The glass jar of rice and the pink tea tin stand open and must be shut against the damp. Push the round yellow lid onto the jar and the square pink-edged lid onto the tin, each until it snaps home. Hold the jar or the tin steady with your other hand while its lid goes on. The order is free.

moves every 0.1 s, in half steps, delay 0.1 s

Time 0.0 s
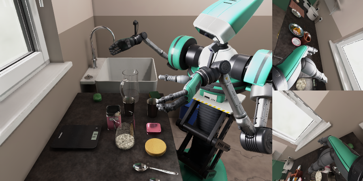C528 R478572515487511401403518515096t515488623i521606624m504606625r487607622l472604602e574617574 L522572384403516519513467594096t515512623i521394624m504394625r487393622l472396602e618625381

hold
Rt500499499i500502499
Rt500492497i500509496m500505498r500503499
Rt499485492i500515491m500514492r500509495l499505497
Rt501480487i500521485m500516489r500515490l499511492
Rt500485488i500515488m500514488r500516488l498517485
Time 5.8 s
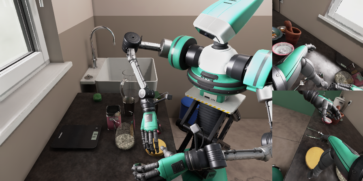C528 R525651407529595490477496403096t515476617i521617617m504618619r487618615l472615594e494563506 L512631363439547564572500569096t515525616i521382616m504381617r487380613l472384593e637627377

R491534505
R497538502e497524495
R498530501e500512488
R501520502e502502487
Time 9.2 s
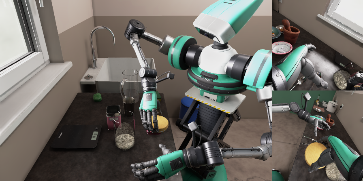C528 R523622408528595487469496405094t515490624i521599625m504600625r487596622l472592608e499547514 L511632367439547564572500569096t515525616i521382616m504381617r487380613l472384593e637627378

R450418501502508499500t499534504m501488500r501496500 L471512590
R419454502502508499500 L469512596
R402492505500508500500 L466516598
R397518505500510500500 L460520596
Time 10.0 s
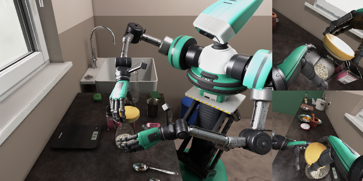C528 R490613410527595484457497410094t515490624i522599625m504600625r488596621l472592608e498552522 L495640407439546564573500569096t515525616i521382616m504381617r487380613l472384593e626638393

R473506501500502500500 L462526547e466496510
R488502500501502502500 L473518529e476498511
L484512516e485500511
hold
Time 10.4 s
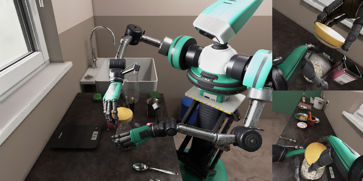C528 R485615410526595484456497410094t515490624i522599625m504600625r488596621l472592608e497555522 L488646416439546564573500569096t515525616i521382616m504381617r487380613l472384593e619639398

hold
L502500499
hold
Lt500496503i500504504m500505504r500505504l500506505
Lt500489507i500510507m500511507r500511507l500511508
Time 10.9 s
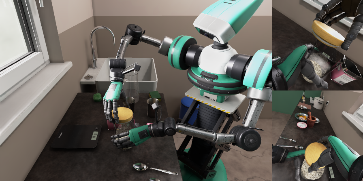C528 R485615410526595484456497410094t515490624i522599625m504600625r488596621l472592608e497554522 L488646416439546564573500569096t515525616i521382616m504381617r487380614l472384593e618639399

Lt500489506i500513507m500512507r500512507l500511508
Li500515506m500513505r500513504l500510506
Li500506502m500512502r500512502l500508505
Lt500490503i500501500m500499499r500503501l500501501
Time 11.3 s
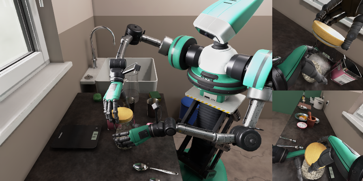C528 R485615410526595484456497410094t515490624i522599625m504600625r488596621l472592608e497554522 L488646416439546564572500569096t514516621i521395624m504396625r488396621l472398603e618639399

Lt501489504
Li500501501m500496500r500499500l500499499
L499498494t501494502i500504502
L496498484i500507503
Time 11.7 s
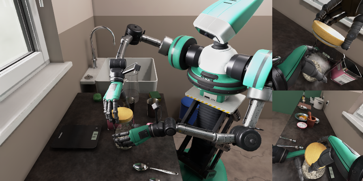C528 R485615410526595484456497410094t515490624i522599625m504600625r488596621l472592608e497554522 L488646416439546564573500569096t514513623i521390622m504394625r487398622l472399604e618639399

L493500476t501493502
L493500472t501491503
Rt499533504i498479501r501495501 L496498472
L496498477
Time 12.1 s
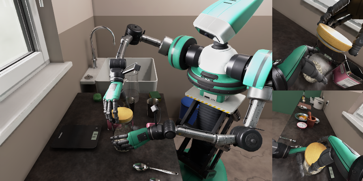C528 R485615410526595484456497410094t515490624i522599625m504600625r488596621l472592608e497554522 L486646411439547564573500569096t515516622i521392623m504394625r487398622l472399604e617637396

L497498486t501489504i499505502
L499498494
Rt499532504i498480502r501497500
Rt499531504i498481502m501489500
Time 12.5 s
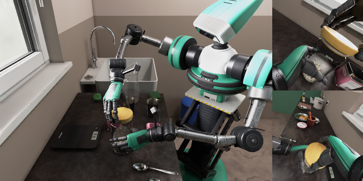C528 R485615410526595484456497410094t515489623i521598625m504599625r488595622l472592608e497554522 L486646409439547564573500569096t514516622i521392623m504394625r487398622l472399604e616636394

hold
Rt499534504i499479502m501488500r501496500
Rt500535504i499478502
R501504502t500536504
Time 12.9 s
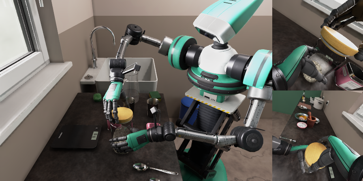C528 R485615410526595484456497410094t515490624i521599625m504599625r488596622l472592608e497554522 L486646409439546564572500569096t514515622i521392623m504394625r487398622l472399604e616636394

R499510503505500502500
R499514503
R500514500503500501500
R500514500
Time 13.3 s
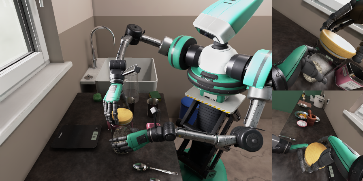C528 R485617410525596486456499410094t515490624i521598625m504599625r488596622l472592608e497554521 L486646409439546564573500569096t514515622i521392623m504394625r487398622l472399604e616636394

R500514500
R501512502
hold
hold
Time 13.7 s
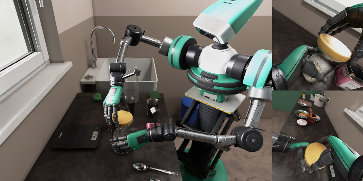C528 R485620411526596486456499410094t515489624i521598625m504599625r488596622l472592608e497555520 L486646409439546564573500569096t514515622i521392623m504394625r487398622l472399604e616636394

hold
hold
hold
R500496500
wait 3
R502506499
R502512499
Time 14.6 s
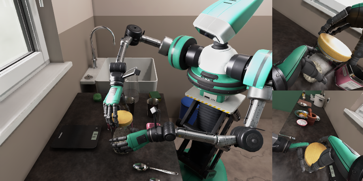C528 R484620411525596486456499410094t515489624i521598625m504599625r488596622l472592608e497555521 L486646409439546564573500569096t514515622i521392623m504394625r487398622l472399604e616636394

R501512502t500535504r500495501
R501512502
R501518502
R501522502
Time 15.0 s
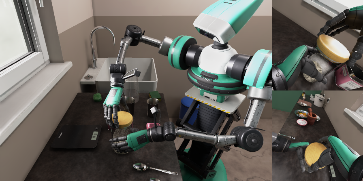C528 R485621410525596486456498410094t515489623i521598625m504599625r488595622l472592608e497555520 L486646409439546564572500569096t514515622i520392623m504394625r487398622l472399604e616636394

R501522502t500535504i499478501m500488500r501497500
hold
hold
R503506501
R503494501 Lt502492503i501507503
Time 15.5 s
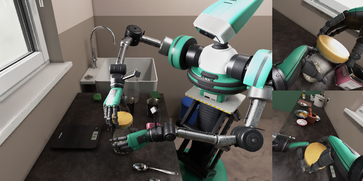C528 R484622410525596486456498410094t516489623i521597625m504598625r488595622l472592608e496556520 L486646409439546564573500569096t514514622i520391623m504394625r487398622l472399604e616636394

R503494501
R503494501
Lt501488504i499504501
hold
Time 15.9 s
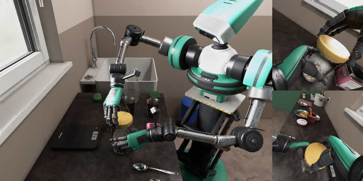C528 R485621410525596486456499410094t514489623i521598625m504599625r488595622l472592608e497555520 L486646409439546564573500569096t514517621i521393624m504394625r487398622l472399604e617636394

Rt501527504i499484501m500491500r500497500 Lt501492503i500503501l501501501
R501500502t500509502i500495501m500497500r500499500 L501498497t500499500i501501500l500500501
R500502500t500499500i500500501m500501500r500501500 Lt500503499i501499500m500499500l500500499
Rt500498499i500501500l500501499 L502498496t500503499i500498499m500498500r500498500l500498499
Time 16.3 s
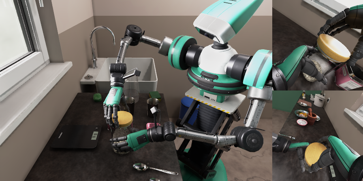C528 R485621410525596486456499410095t514489623i521599625m504600625r487596621l472592608e497555520 L486646409439546564573500569096t514517621i521393623m504394625r487398622l472399604e617636394

Rt500498499i500501500m500501500r500502500l500502499 L502498496t500502499i500498499m500497499r500497500l500499499
R501498502t500499499i500501500m500502500r500503500l500503499 Lt500504498i500496498m500497498r500497500l499495497
R501496502t500495497i500503500m500507500r500507500l500506498 L503498501t501505497i501492496m500494496r500493498l500493495
Rt500490494i500514494m500514495r500516496l500512494 L503498501497500499500t501508495i501486490m500489493r500488494l500488491
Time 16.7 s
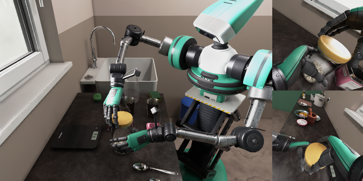C528 R485621410525596486456499410096t514485622i521602625m504602625r487599622l472595607e497555520 L486646408439546564572500569096t514521619i521391623m504391624r487395622l472397603e617636394

R499494503r500514495l500514492 L503496498t503505496i500487489l500490493
R498478505t501496498r500510496 L510492490500500500500i500495495r500492495
R497456511t499500500 L519486480t499500499r500495497l500497498
R508436526501494502500t501502501l500504497 L532478471499494498500t498499500i500502503
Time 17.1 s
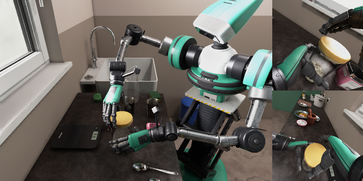C528 R484617411525596486456499410096t515476617i521615619m504615620r487615617l472609599e497555521 L488645406439547564572500569096t517526615i521379614m504381617r487383615l472385594e618636393

R524428542499488503500t499502501 L540472466500486496500t499499500
R551456558499486503500t501501500i500499500 L536474475499478494500i500501501
R574494566501484502500t503500500 L528482484498470492500
R585524565500482500500t501500500 L521488488500468491500
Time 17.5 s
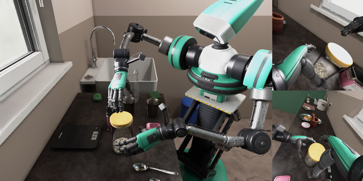C528 R492607421524596488463498407096t515479618i521614619m504615620r487616617l472612597e499554532 L495640400433550555563498578096t515525615i521381616m504381617r487380614l472384594e624637393

R585538560500482500500 L519490489500468491500e499518531
R584548556501482502500 L522490490499468489500e499510519
R582554552501482502500 L523492492499466489500e498504508
R576564549500482500500 L524496498501466490500e497500502
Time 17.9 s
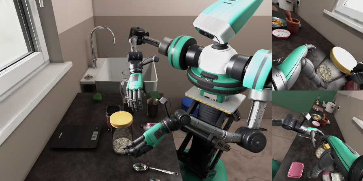C528 R511615434524597491476497403096t515479618i521614619m504615620r487616617l472612597e503561545 L499637396426556537542495591096t515525615i521381616m504381617r487380614l472384593e625642399

R566578543500482500500 L523500501502468492500e496498500
R548590532501484502500 L523502503502472492500e494500506
R533598522501484502500 L519504505501478493500e494500501
R520594511500484500500 L516506505502484495500e497498495
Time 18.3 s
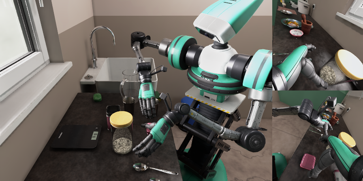C528 R523633442524597494488496401096t515479618i521614619m504615620r487616617l472612597e505570552 L505638396422560521520492598096t515525615i521381616m504381617r487380614l472384594e624642400

R509582504498488501500 L515504503501488497500e501496493
R503562501498492501500
R500542500 L503500501
R498520501500498500500
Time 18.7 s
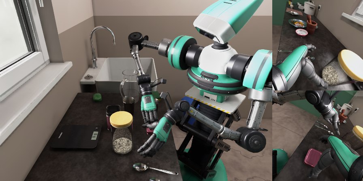C528 R525650443524597495497496400096t515479618i521614619m504615620r487616617l472612597e502571547 L507638396422561515513492599096t515525615i521381616m504381617r487380614l472384594e624641399

hold
R500498500
hold
R500500500t500502502i500499501m500498502r500496502l500492506
R501514497t500504503i500494504m500495503r500494503e495486480
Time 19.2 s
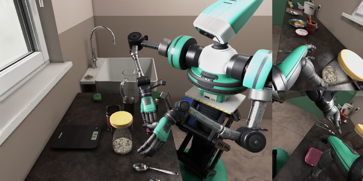C528 R525651443524597496498496400096t515479618i521614619m504615620r487616617l472612597e501570545 L507638396422561515513492599096t515525615i521381616m504381617r487380614l472384594e624641399

R501528497t500505502i500492505m500495503r500494503e488478467
R499536498t500507503i500495503m500494503r500495503e488488470
R500540500i500496502m500495503e488498475
R501534502r500498501e491502475
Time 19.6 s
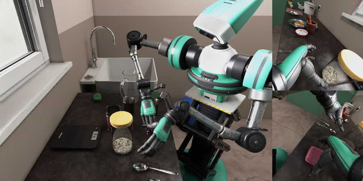C528 R525656443524597496498496400096t515484621i521608623m504610624r487609620l472604602e499568540 L507638396422561515513492599096t515525615i521381616m504381617r487380614l472384594e624641399

R501524502m500499500e493502483
R500512500t500509502i500494502m500497500e496500489
Rt500501500i499500500m500499500e498500497
Rt500507502i500497501m500498501
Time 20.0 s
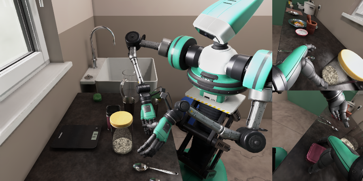C528 R525662443524597496498496400096t515489623i521604625m504606625r487607621l472604602e497568536 L507638396422561515513492599096t515525615i521381616m504381617r487380614l472384594e624641399

Rt500499500i500501500m500499500r500497500l500499501
Rt500497500i500502500m500501500r500499500l499500500
Rt500496499r500501500
Rt500497499m500502500l500501499
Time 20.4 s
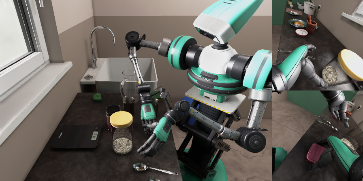C528 R525662443524597496498496400096t515490624i521604625m504605625r487605622l472603603e497568536 L507638396422561515513492599096t515525615i521381616m504381617r487380614l472384594e624641399

Rt500502501i500494501m500498500r500497500l500497501 Lt500498501i500505503m500503502r500503502l500503502
Rt500509502i500491501m500491500r500490500l500493503 Lt500495503i500507504m500505503r500506504l500505504
Rt500513501i500491501m500488500r500488500l500491504 Lm500505503
Rt500512500i500490500m500488500r500488500 Li500505503m500505503r500506503l500505504
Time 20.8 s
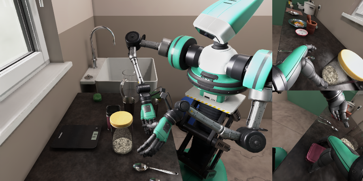C528 R525662443524597495498496400095t515491624i521599625m504603625r488602622l473596606e497568536 L507638396422561515513492599096t515523617i521385619m504383619r487383616l472387596e624641399

Rt499513500i500495500m500490500r500495500l500498501 Lt500498501i500504502m500504503r500504502l500504503
Rt499507500i500495500m500495500r500495500 Lt500498501m500504503r500503502
Rt499504500i500498500m500499500r500499500l500499500 Lt500498502
Rt500516501i500492501m500497500r500498500 Lt500497502
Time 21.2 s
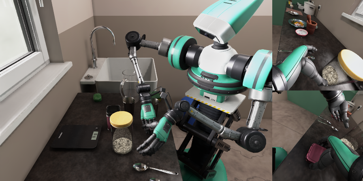C528 R525662443524597496498496400078t516499624i521592625m504592625r488592621l473590609e497568536 L507638396422561515513492599096t515519619i521391622m504389623r487389619l472392600e624641399

Rt500529500i500485501m500493500r500496500 Lt500497501m500502500
Rt501539497i500481500m500490500r500495500 Lt500491503i500504502m500503501
R500502500500500500500m500491499r500495500 Lt500498501i500499500m500501500
Rm500491499r500495500 Lt500495502i500501500m500501500
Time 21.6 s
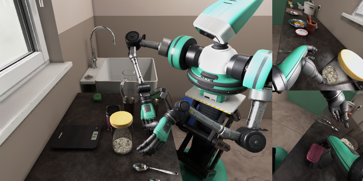C528 R525662443524597496498496400076t516500624i521591626m504591625r487591621l473589609e497567536 L507638396422561515513492599096t515514621i521392622m504392624r487390620l472392600e624641399

Lt500503499i500498499m500498499
Li500499500
R500498500r501494500
R500482500
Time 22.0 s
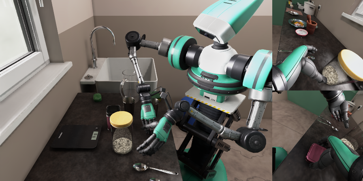C528 R525662443524597496498497400075t516500624i521591626m504591625r487591621l473589609e497567536 L507638396422561515513492599096t515514622i521391622m504391623r487390620l472392600e624641399

R500458500
R500430500e518468527
R497408499501498502500e523476545
R496398500501496502500
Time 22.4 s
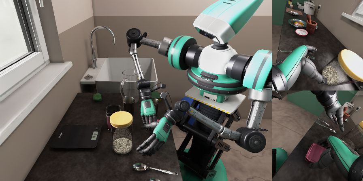C528 R525653443524597496497496400075t516501624i521591626m504591625r488590621l473589609e499563539 L507638396422561515513492599096t515515621i521391622m504390623r487390620l472392600e624641399

R489396501500494500500 L502500503
R466406505500494500500 L505504520
R443418509502494499500 L509506541
R420446513502494499500 L517508566
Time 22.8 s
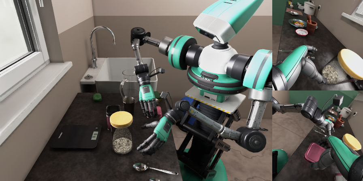C528 R521631443523597496501496400075t516501624i521591626m504592625r488590621l473589609e505564550 L508639398422561515513492599096t515515621i521391622m504390623r487390620l472392600e624642400

R402474514500494500500 L522510584e502516531
R394496516500494500500 L523512597e500516537
R393510514500494500500 L520514601e497516543
R395514513501494502500 L517516603e494512547
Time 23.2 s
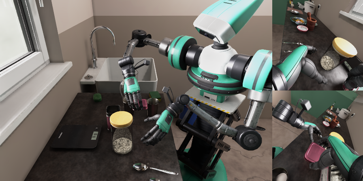C528 R502624447524597497505496400075t516501624i521591626m504592625r488590621l473589609e506567553 L512641415422561515513492599096t515515621i521391623m504390623r487390620l472392600e625645407

R398516514501494502500 L509522601e487510551
R408516513 L478526586e469502550
R424516511501496502500 L445530570e446492542
R442512507 L420522550502502499500e421474515
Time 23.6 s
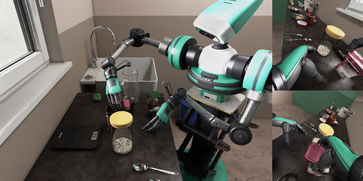C528 R480628450525597499509496401075t516501624i521591626m504592625r488590621l473589609e502564546 L513646437422561515513492599096t515515621i521391623m504390623r487390620l472392600e622647418

R462510506 L407516534e403456491
R482504501 L400508522e396440483
R496500500 L401506519e402430489
L413506517e417432499
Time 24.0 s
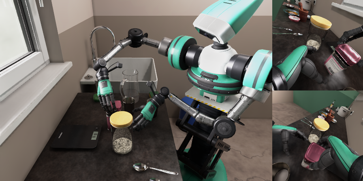C528 R471630452524597499511497401075t516501624i521591626m504592625r488590621l473589609e500564542 L493650446422561516513491599096t515515621i521391623m504390623r487390620l472392600e602638419

L428508515499500498500e432440506
L450508512e449452508
L468508509e469464506
L484504504e485480502
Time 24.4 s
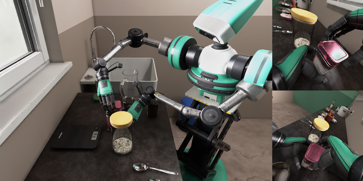C528 R471630452524597499511497401075t516501624i521591626m504592625r488590621l473589609e500564542 L477652450423562515513492599096t515515621i521391623m504390623r487390620l472392600e587626420

Rt500536496i499480499m501490499
hold
hold
Lt500498502i500504502m500502502r500504501l500503502
Lt500493503i500509503m500507502r500509501l500507504
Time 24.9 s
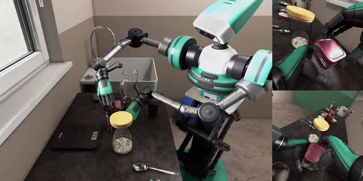C528 R471630452524597499511497401075t516501624i521592625m504592625r488590621l473589609e500564542 L475652450423562515513492599096t515515621i521391623m504390623r487390620l472392600e585623421

Lt500488503i500512503m500512502r500512501l500509505
Lt500488502i500510501m500511501r500511501
Li500510500m500512500r500512500
Lt500492500i500510500m500511500r500512500
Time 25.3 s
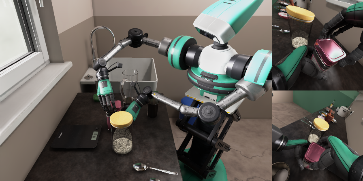C528 R471630452524597499511497401075t516501624i521592625m504592625r488590621l473589609e500564542 L475652450423562515513492599086t515504625i521403626m504402626r488402621l472401605e585623421

Lt500490500i500509500m500511500r500505500
Lt500491500i500499500m500505500r500504500
Lt500497500i500502500m500501499r500503500l500492495
Lt500484500i500509500m500504499l500492496
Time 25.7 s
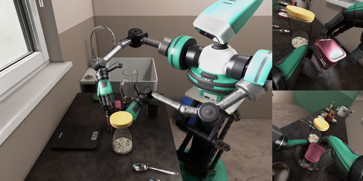C528 R471630452524597499511497401075t516501624i521592625m504592625r488590621l473589609e500564542 L475653450423562515513492599072t515498625i521410626m504412626r488412622l472402605e585623421

Lt501471498i499517499m500508499
Lt502467497i499518499m500510499
Lt502466496i499520499m500512499r500505500l500502501
Ll500503502
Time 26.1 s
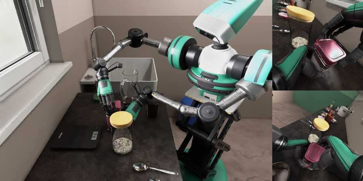C528 R471630452524597499511497401075t516501624i521592625m504592625r488590621l473589609e500564542 L475652450423562515513492599069t515495625i521411625m504412625r487415622l472396602e585623421

Lr500505500l500501501
Li500520499
Ll500501501
Ll500502501
R500500500500498504500
R500502500500498509500 Ll500499499
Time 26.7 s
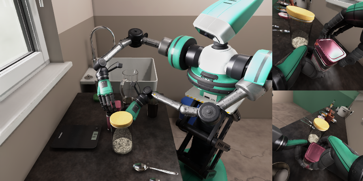C528 R471630452524597499511497401075t516501624i521592625m504592625r488590621l473589609e500564542 L475653450423562515513492599069t515495625i521411625m504412625r487415622l472398604e585623421

R500502500500498512500
R500502500500498512500 Ll500497498
R499508503
R501512502501500502500
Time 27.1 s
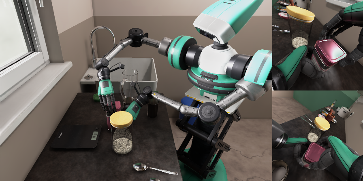C528 R471630452516599500513498401075t516501624i521592625m504592625r488590621l473589609e501564543 L475652450423562515513492599069t515495625i521411625m504412625r487415622l472396602e585623421

R500516500
R500514500
R500508500
hold
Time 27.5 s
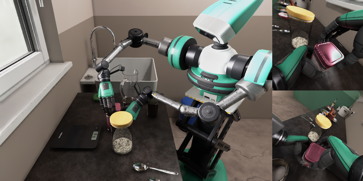C528 R471634452516599500513498401075t516501624i521592625m504592625r488590621l473589609e501564543 L475652450423562515513492599069t515495625i521411625m504412625r487415622l472395602e585623421

hold
R502506499
R502514499
R500518500
R500518500
